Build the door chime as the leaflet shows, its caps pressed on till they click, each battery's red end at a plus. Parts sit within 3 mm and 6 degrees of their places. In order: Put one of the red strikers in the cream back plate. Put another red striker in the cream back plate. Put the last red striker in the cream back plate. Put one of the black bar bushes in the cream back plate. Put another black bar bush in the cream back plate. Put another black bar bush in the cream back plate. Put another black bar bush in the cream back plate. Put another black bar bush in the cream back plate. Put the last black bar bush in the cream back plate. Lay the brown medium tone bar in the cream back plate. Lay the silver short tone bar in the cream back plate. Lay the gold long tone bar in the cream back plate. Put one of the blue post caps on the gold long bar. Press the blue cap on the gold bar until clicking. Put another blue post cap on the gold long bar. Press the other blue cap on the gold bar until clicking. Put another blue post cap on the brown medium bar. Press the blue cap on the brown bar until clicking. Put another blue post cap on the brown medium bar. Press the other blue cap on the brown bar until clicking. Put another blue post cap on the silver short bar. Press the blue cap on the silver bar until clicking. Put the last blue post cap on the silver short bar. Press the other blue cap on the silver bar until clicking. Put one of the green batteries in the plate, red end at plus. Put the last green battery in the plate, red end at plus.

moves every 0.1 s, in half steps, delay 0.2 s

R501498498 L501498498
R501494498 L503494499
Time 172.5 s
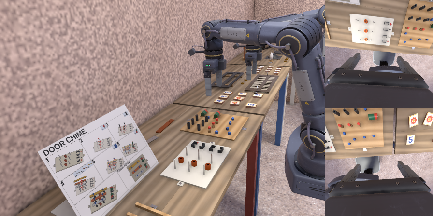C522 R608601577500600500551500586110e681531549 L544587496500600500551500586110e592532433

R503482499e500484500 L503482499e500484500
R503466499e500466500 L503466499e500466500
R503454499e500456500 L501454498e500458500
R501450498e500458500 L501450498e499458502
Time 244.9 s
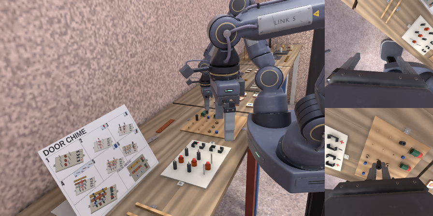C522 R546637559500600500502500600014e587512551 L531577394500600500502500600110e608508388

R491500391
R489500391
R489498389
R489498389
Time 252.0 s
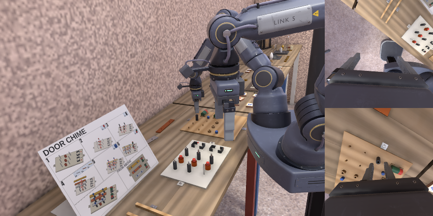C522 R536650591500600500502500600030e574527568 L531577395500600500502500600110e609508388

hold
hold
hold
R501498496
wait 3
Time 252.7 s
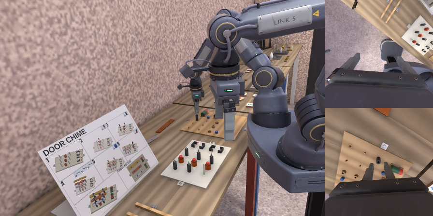C522 R536650591500600500502500600030e574527568 L531577395500600500502500600110e609508388

R501514498
R501532498
R502538501
R502534501
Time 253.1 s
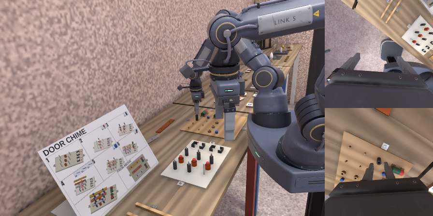C522 R536653591500600500502500600030e573528569 L531577395500600500502500600110e609508388

R503520499
hold
hold
R503498499500500500470
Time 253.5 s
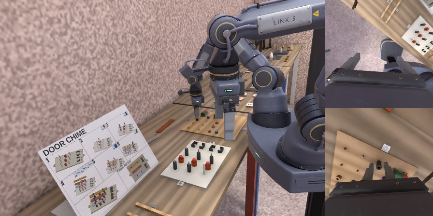C522 R536659591500600500502500600030e570532571 L531577395500600500502500600110e609508388

hold
hold
hold
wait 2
R501494498
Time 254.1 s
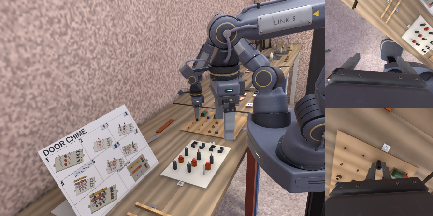C522 R536659591500600500502500600015e570532571 L531577395500600500502500600110e609508388

R501476498
R501452498
R502424490
R501410475
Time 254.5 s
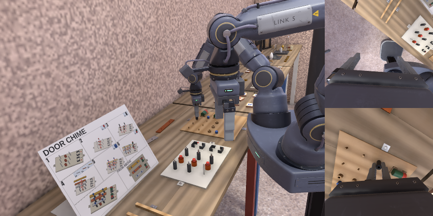C522 R536655591500600500502500600014e571531570 L531577395500600500502500600110e609508388

R497424441
R493452412
R494474395
R494490393
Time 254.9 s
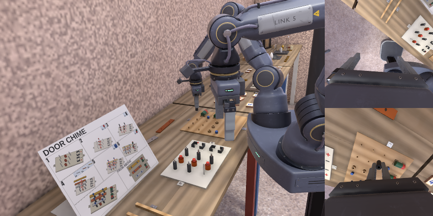C522 R536639582500600500502500600014e579520562 L531577395500600500502500600110e609508388

R494496388
R494498388
R494500388
R494500388
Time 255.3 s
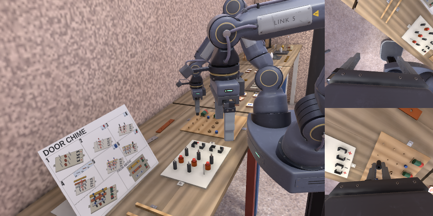C522 R533637555500600500502500600014e579515552 L531577395500600500502500600110e608508388

R494500388e477498472
R494498388
R495498391
R495498391
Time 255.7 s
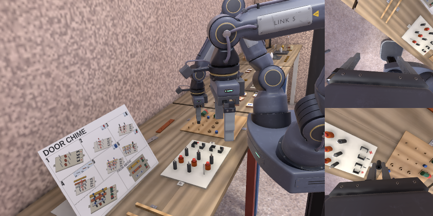C522 R532637533500600500502500600014e575514547 L531577394500600500502500600110e608508388

R493500390
R493500390
R494500393
R493498390
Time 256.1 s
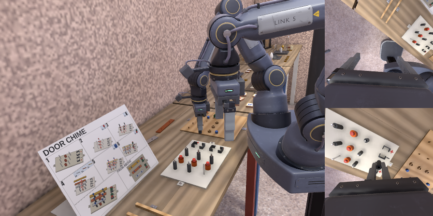C522 R530637508501600500502500600014e568514536 L531577394500600500502500600110e609508388

R492498392
R493502390
R494508393
R494514399
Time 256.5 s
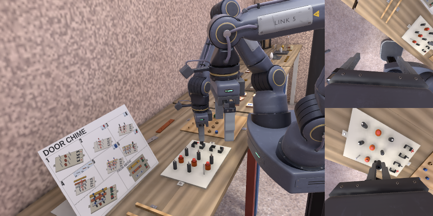C522 R529637484501600500502500600014e561516522 L531577394500600500502500600110e609508388

R496522428
R499528463
R501518487
R501506498
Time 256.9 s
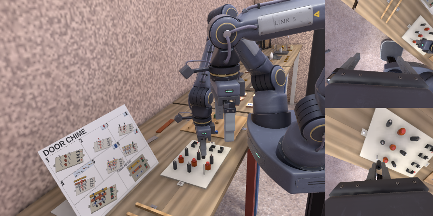C522 R527641465501600500502500600014e556521506 L531577394500600500502500600110e609508388

hold
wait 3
R503498503
R502498505
hold
